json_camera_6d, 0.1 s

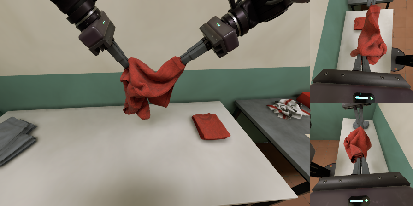R 89 -132 350, -77 44 46, -5 -76 65, 2. L -90 -124 355, 46 51 73, 11 78 -61, 3. Base. Head 3 39. Camera 659, 0 -77 -63
{"right": {"position": [0.089, -0.132, 0.350], "rotation": [-0.641, -0.472, -0.605, -0.050, -0.761, 0.646], "gripper": 0.002}, "left": {"position": [-0.090, -0.124, 0.355], "rotation": [0.882, -0.360, -0.305, 0.107, 0.783, -0.613], "gripper": 0.003}, "base": [0.000, 0.000, 0.000], "head": [0.052, 0.682]}

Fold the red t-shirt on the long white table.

{"right": {"position": [0.088, -0.135, 0.348], "rotation": [-0.665, -0.461, -0.587, -0.046, -0.760, 0.649], "gripper": 0.000}, "left": {"position": [-0.086, -0.104, 0.369], "rotation": [0.890, -0.354, -0.288, 0.103, 0.770, -0.629], "gripper": 0.000}, "base": [0.000, 0.000, 0.000], "head": [0.050, 0.684]}
